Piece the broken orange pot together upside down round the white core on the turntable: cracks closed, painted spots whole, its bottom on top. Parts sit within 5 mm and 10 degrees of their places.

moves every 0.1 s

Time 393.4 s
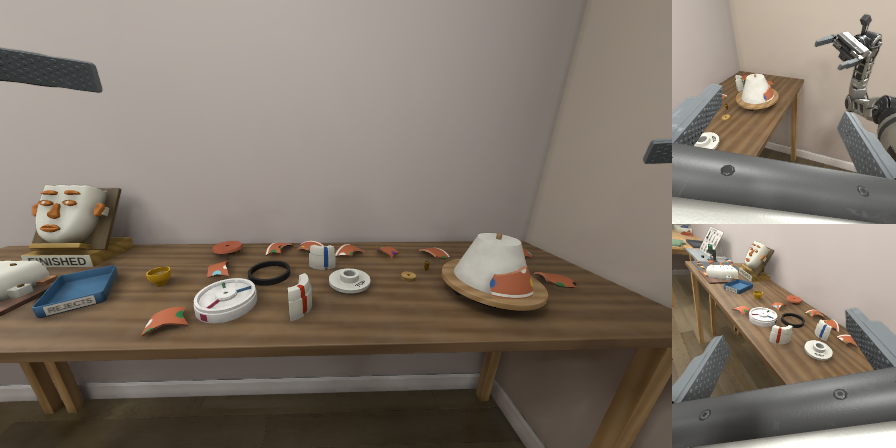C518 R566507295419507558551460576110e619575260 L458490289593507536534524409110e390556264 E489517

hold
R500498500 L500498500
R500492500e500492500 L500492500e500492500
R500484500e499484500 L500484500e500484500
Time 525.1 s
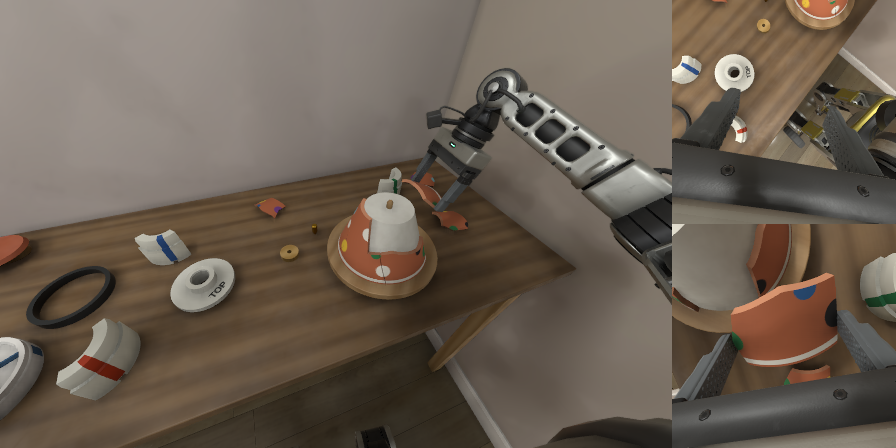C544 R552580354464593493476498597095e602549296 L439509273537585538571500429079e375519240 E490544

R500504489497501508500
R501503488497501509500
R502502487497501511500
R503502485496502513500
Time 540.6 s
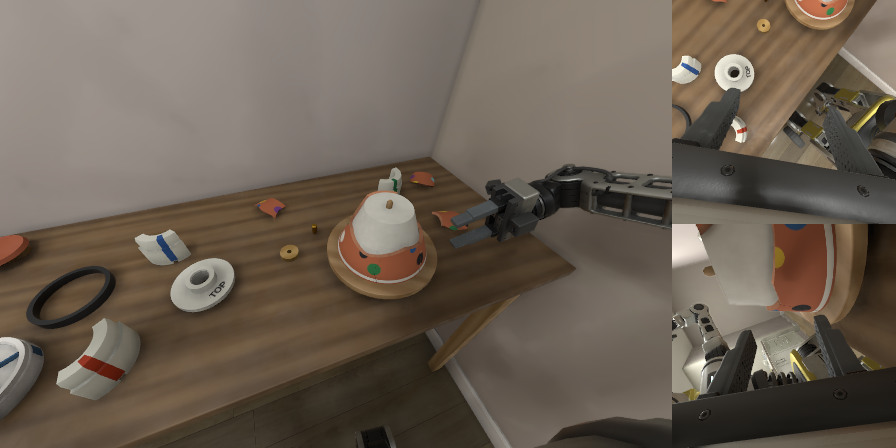C544 R556579324408533477532595507056e623533272 L439510273537585538571500429079e375520239 E490544

Re498489505 Le500499499
Re497491504
Re497490505 Le500500499
Re496488506
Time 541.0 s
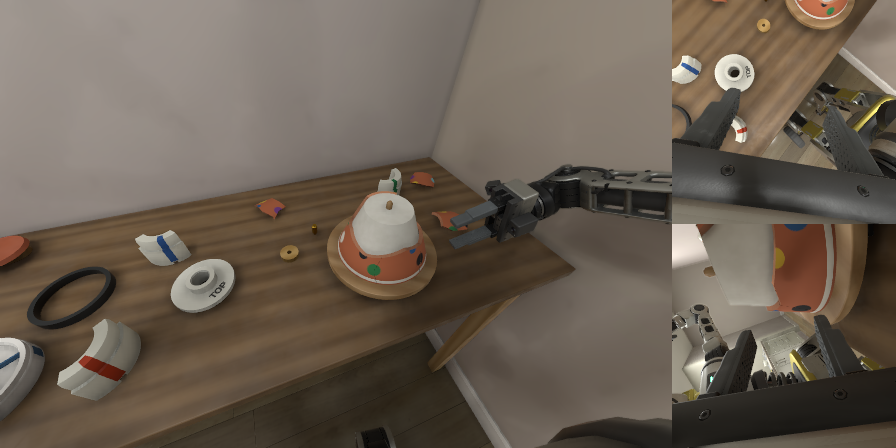C544 R556579324408533478532595507056e622528274 L439510273537585538571500429079e375519239 E490544

hold
Re498495503
hold
hold
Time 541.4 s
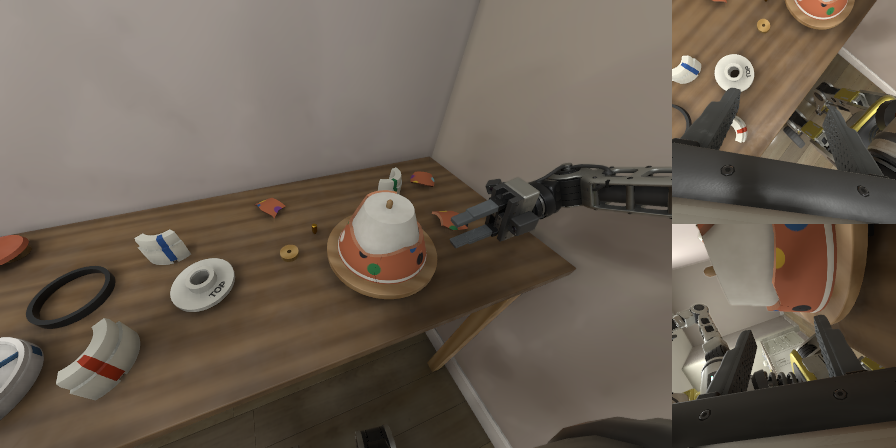C544 R556579324408533478532595507056e621525275 L439509273537585538571500429079e375519239 E490544

hold
R499494508503499497531
R496488516506498494500e497496505
R491485522508497492500e495497508
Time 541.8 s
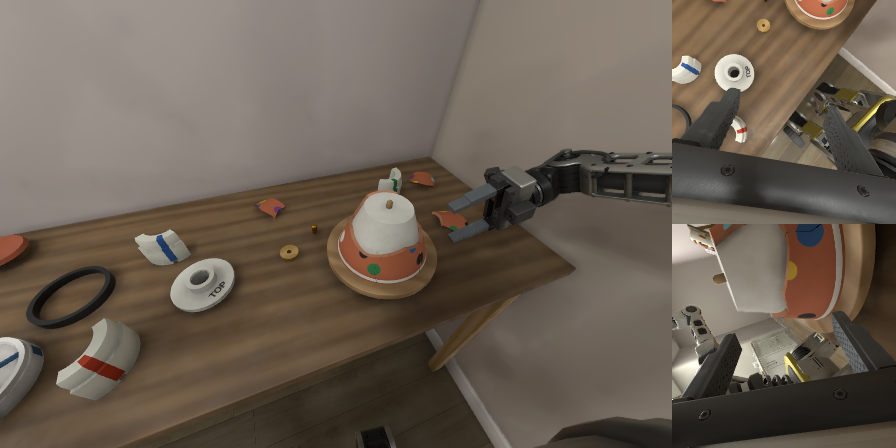C544 R555576328411539478537592514087e621525276 L439509273537585538571500429079e375519239 E490544

R486487524509497491500e492497513
R480489525510497490500e490496515
R477491524510497490500e488495517
R478494520509498492500e488494516
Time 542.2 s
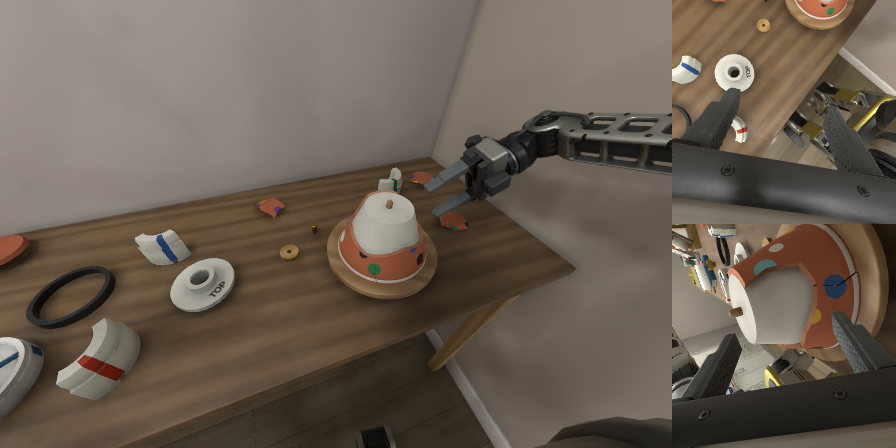C544 R546571339418554480548583528087e616523283 L439509273537585538571500429079e375519239 E490544

R482498515507498494500
R489499508504499497500
hold
hold
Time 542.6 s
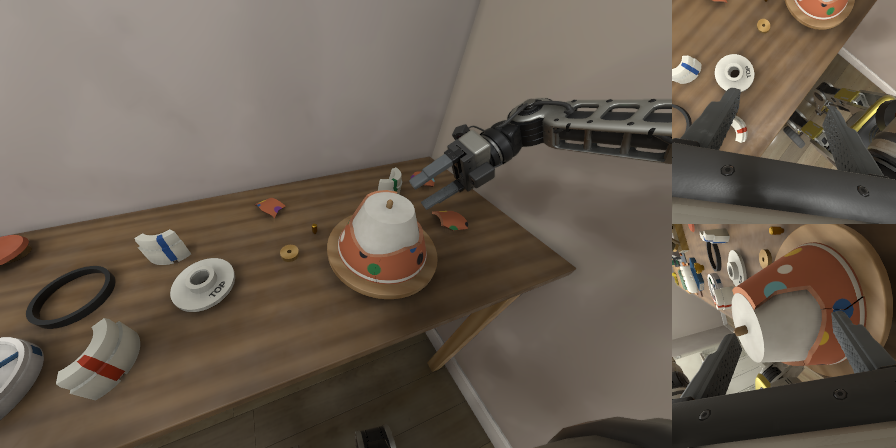C544 R542571342421559482551579533087e613521287 L439509273537585538571500429079e375519239 E490544

hold
B501500502
B509500511
B522501528
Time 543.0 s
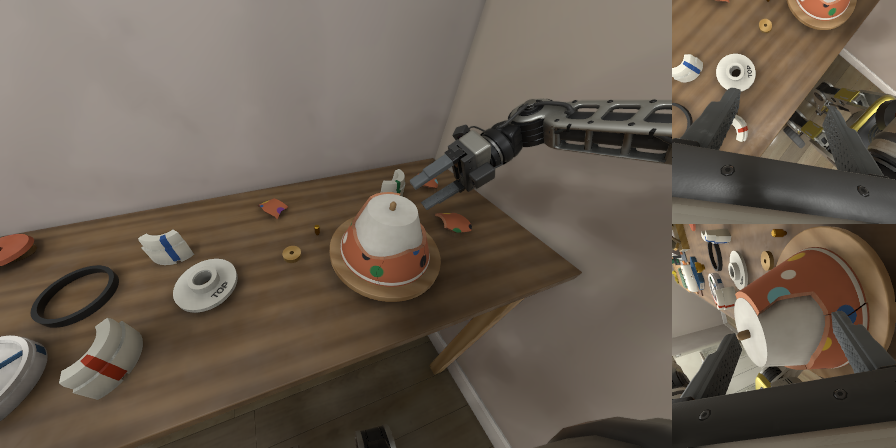C544 R542571342421558483551579533087e614521285 L439509273537585538571500429079e375519240 E490544

B534501544
L498501503 B540502551
R499500501 B537501547
B527501534
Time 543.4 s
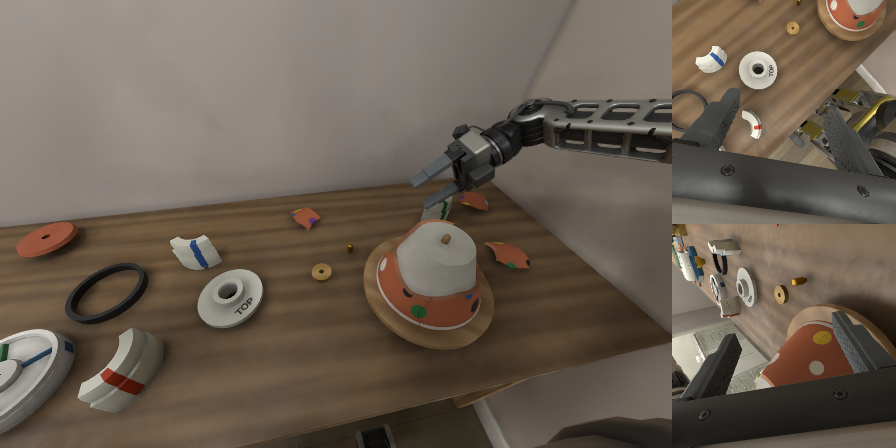C545 R542571342421559482551579533087e614521283 L439509273538585538571500429079e375519239 E490544

B512500515
R502499498
hold
R501500499
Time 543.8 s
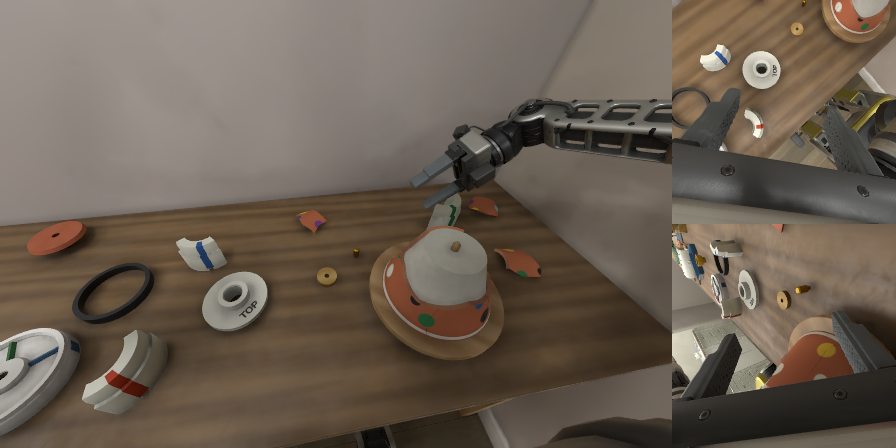C544 R542571342421558482551579533087e613521287 L439509273537585538571500429079e375519239 E490544

hold
hold
hold
R490502504503499497500
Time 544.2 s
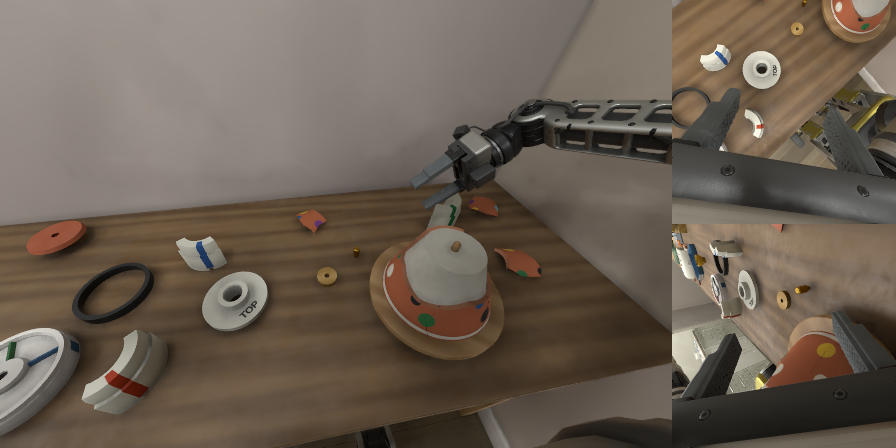C544 R542571342421559483552579533087e613521287 L439509273537585538571500429079e375519239 E490544

R479505508507498493500
R469506511509497491500
R465507514510496490500
R463507515511496489500
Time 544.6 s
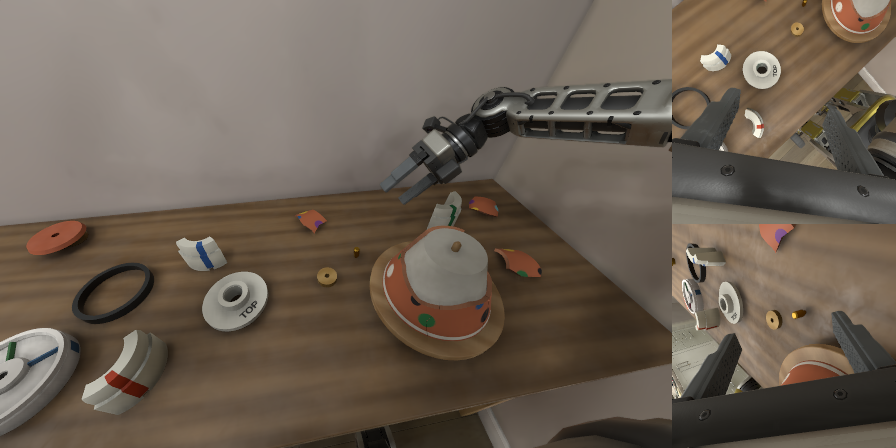C544 R529574347431571487560566546087e606518294 L439509273537585538571500429079e375519239 E490544

R462506516511497489500
R461505516511496489500e464482521
R461506516510496489500
R461507515510496489500
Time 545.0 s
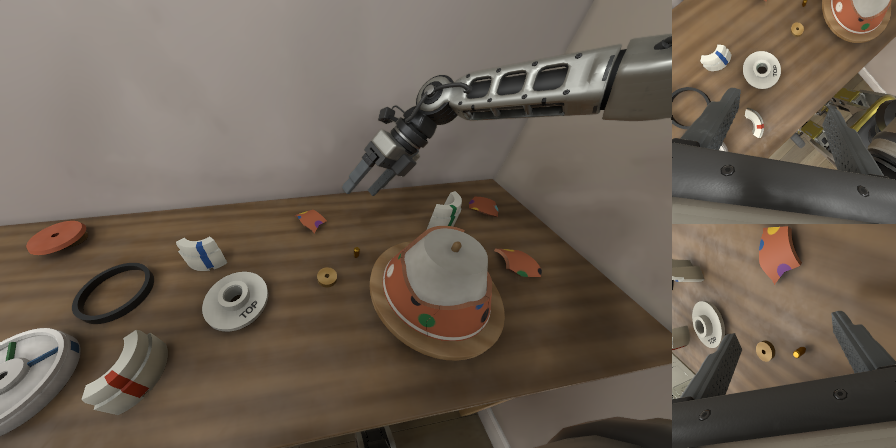C544 R512577354445583496566547559087e590511303 L439509273537585538571500429079e375519239 E490544

R462506515510496490500
R468505513509497491500
R475506510508498493500
R478506509507498494500
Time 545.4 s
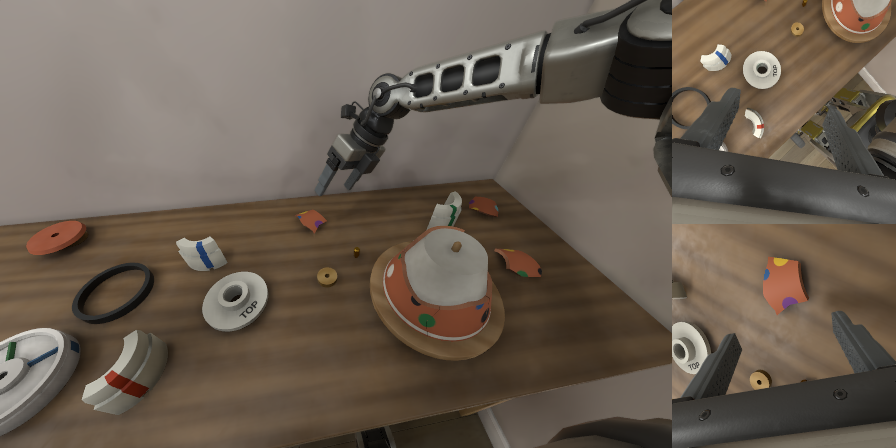C544 R499579359456589505568530567087e574507309 L439509273537585538571500429079e375519239 E490544

R479507509507498493500e475502506
R480509508507497493500e475503505
R484509506506498494500
R492505504504499497500
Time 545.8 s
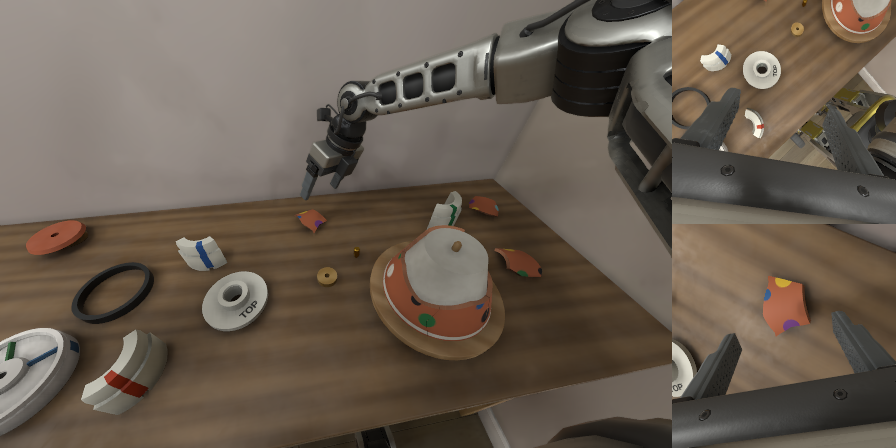C544 R491583362464593511568518572087e563508311 L439509273537585538571500429079e375519239 E490544

hold
R500500500500500500500
hold
R499502500499500499491
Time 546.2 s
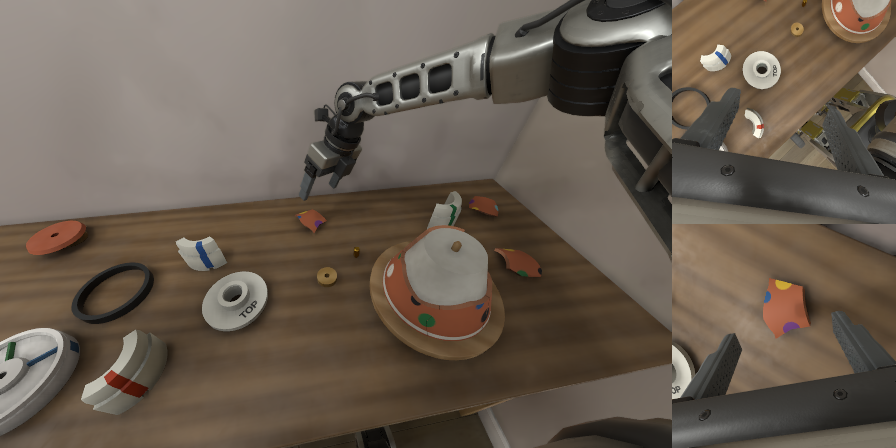C544 R490583362464593512568517572087e562508311 L439509273537585538571500429079e375519239 E490544

R497513500497499497500
R493526499495498495500
R490532499492497493500
R490531499491497492500
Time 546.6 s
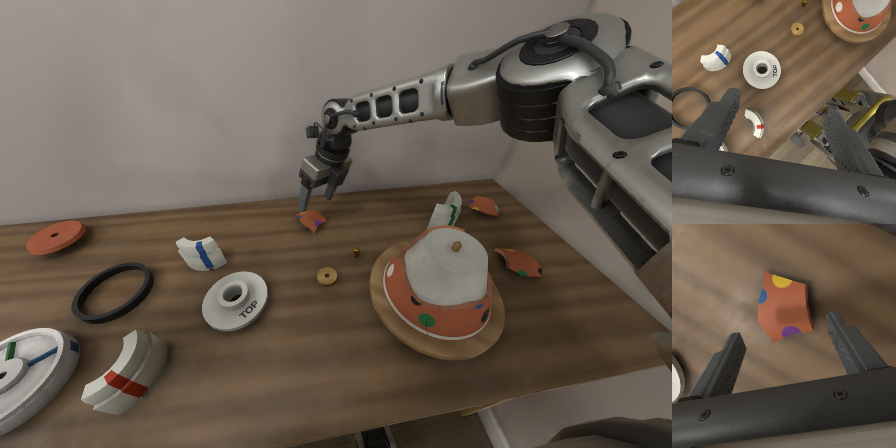C544 R488592362471595504567518572078e554515313 L439509273537585538571500429079e375519239 E490544

R492528499492498493500
R494525499494498494500
R496519499
R497513498499500499500
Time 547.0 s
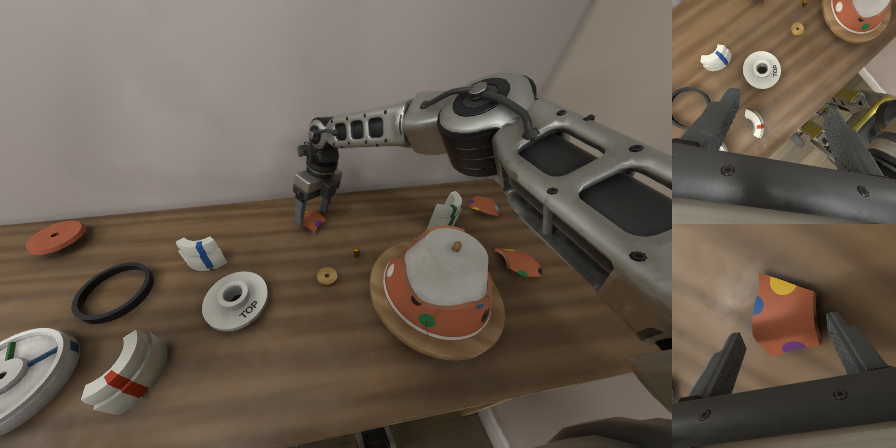C544 R485603361479598494566519573078e543526314 L439509273537585538571500429079e375519239 E490544

R498508499
R499505500
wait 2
R500500500
hold
